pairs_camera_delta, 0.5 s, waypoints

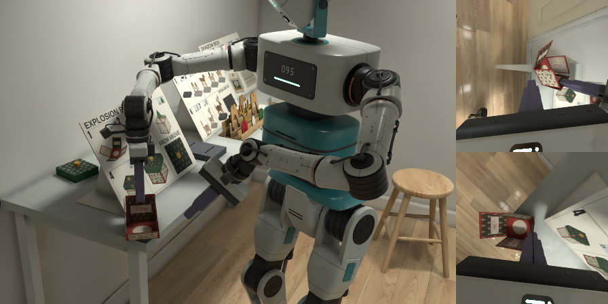R -246 127 1529, 0 95 30, -18 -29 94, 0. L -102 163 1456, -66 63 42, -72 -68 -11, 0. Base. Camera 802, 3 -92 -39

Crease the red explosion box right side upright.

R: position x=-14 y=+3 z=-10 rotation rx=+4.5 ry=-17.8 rz=-5.7 | L: position x=+3 y=+2 z=+0 rotation rx=+0.1 ry=+0.3 rz=-0.1
